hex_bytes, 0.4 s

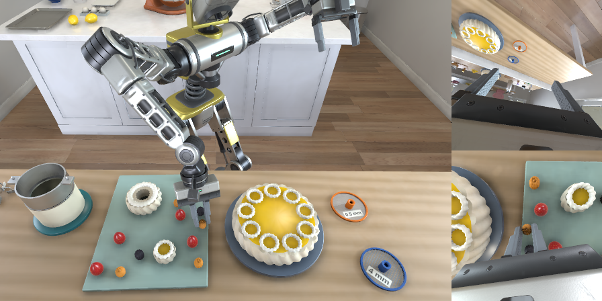R -56 640 383, 11 93 -36, -95 -1 -31, 21. L 333 307 764, 23 79 -58, 93 0 36, 110. Camera 692, 1 70 72, 100 -1 0

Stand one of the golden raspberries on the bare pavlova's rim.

9415AC5A888F8056B6D1E800800800800800800000
